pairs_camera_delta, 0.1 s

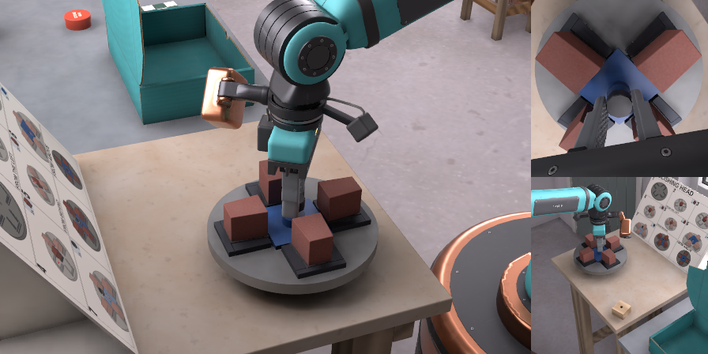R 36 29 1051, -1 82 58, -22 56 -80, 28. Camera 725, 1 -81 -58

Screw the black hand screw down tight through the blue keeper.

position x=+0 y=+1 z=+1 rotation rx=-0.5 ry=+29.5 rz=+20.6 grip=-10
